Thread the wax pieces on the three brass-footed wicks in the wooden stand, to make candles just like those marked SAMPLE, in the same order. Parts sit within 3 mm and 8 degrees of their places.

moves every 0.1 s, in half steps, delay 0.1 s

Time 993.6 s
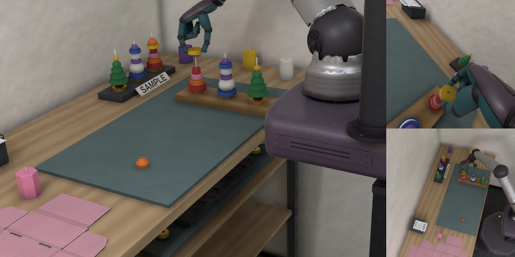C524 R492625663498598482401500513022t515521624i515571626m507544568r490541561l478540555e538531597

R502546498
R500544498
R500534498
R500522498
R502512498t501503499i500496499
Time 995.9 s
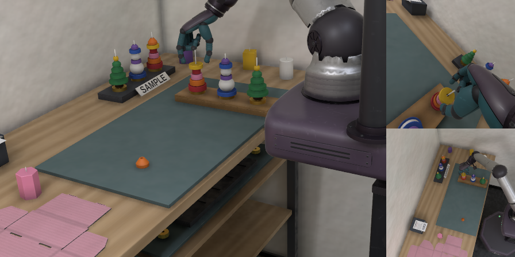C524 R492631661498598483401500513033t515514624i515580626m507544574r490540566l479539559e537534598

R468494391500494500500i500496500m499500500
R464508373500494500500t500503500i500497500
R462516367500494500500t500499500i500501500m500500501
R464522367500492500500t500504500i500496500m500500499r500500499e487458449
R464524367500492500500t500499500i500500501m500500501r500500501
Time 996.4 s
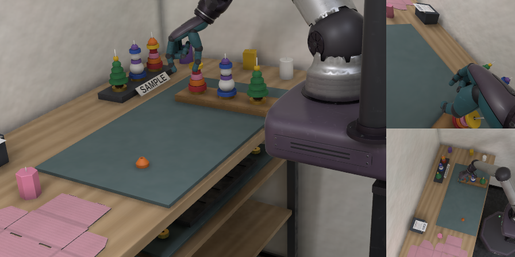C524 R484631638498598483400500510026t515519624i515575625m506544574r490540566l479539559e536523588

R462524369500492500500t500500501i500499500
R462526369500494500500t500499500i500501500m500500501r500500501
R464528369500494500500
R464528369500494500500
R464528369500492500500
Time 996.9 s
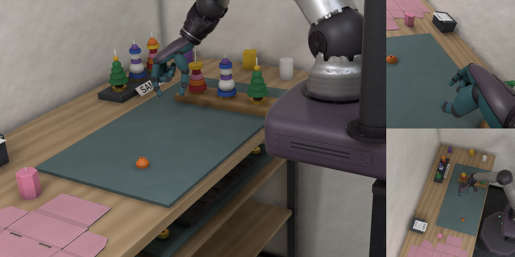C524 R476637611499598483400500505025t515520624i515574625m506543574r490540566l479539559e534517579

R464530371e482494478
R464532371500494500500
R464534371500494500500
R464534371500492500500
R466534375500492500500
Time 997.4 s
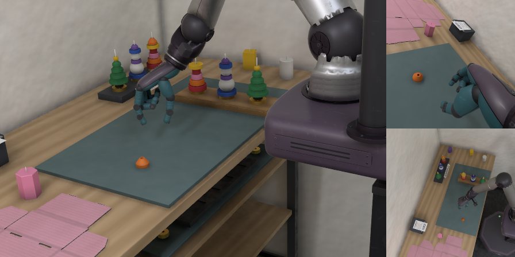C524 R467644584500599483400500500025t515520624i515574625m506543574r490540566l479539559e530516575

R472530394
R480524419500496500500
R489518447
R493514467
hold
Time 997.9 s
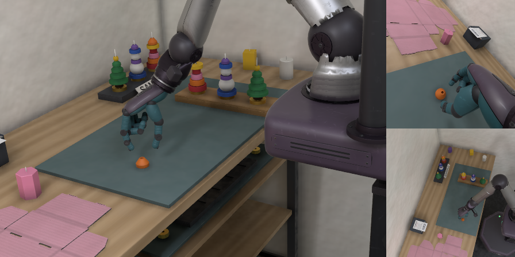C524 R461650566501599483400500496025t515520624i515574625m506543574r490540566l479539559e525519575

hold
hold
hold
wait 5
R500514500t500502500i500498500
R498530500t500506499i500494499m500500498r500501498l500500499
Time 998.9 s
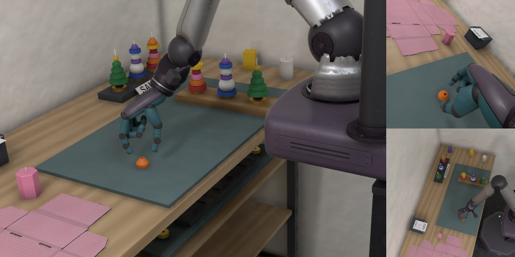C524 R461651564501599483400500496025t515520624i515574625m506543574r490540566l479539559e523519575

R498542500t500502500i500498500m500500499r500501500l500499500
R500540502t500505499i500495499m500500498r500501498l500500499
R502530500t500503500i500496500m500500501r500500501l500500501
R502520500
R502510500t500502501
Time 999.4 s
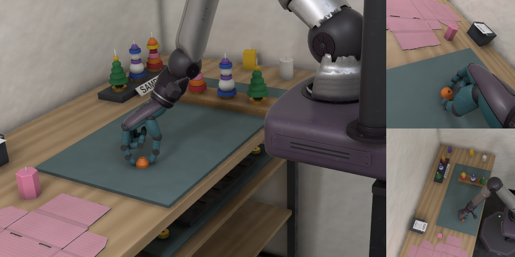C524 R460658564501598483400500496016t515526624i515568625m506543573r490541565l478539559e517524576

Rt500502501i500497501
Rt500499500i499500500
Rt500503499i500496499m500500499r500500498l501500499
Rm500500497r500500497l501500497
Rt500506499i501494499
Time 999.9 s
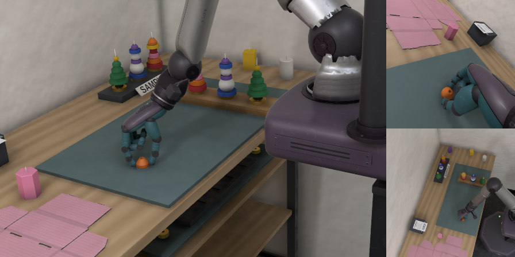C524 R460659564501599483400500496015t515526624i515567625m506543573r490540565l479539559e516525576

Rm500500497r500500497
Rm500500497r500500497l500500498
hold
R502500500i500495499m500500497r500501497l500501498
R502496500
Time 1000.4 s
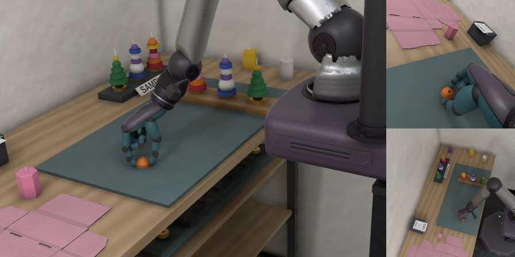C524 R460659564501599483400500496014t516526624i516566625m506543569r490540561l479539555e516525576

R504488502
R505476506
R507460513t500504499i500496499m500501500
R511444531
R519430558m500500501
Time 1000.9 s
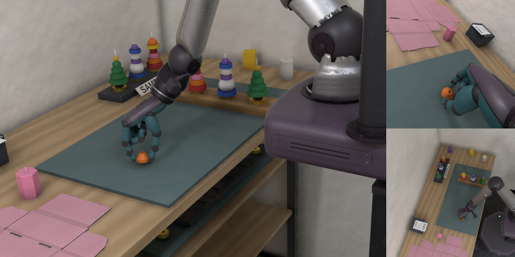C524 R461654565501599483400500496014t515526624i515566625m506544567r490541560l478540554e519523576

R526424584r500500501
R534426601
R538436609
R541444615
R541450617
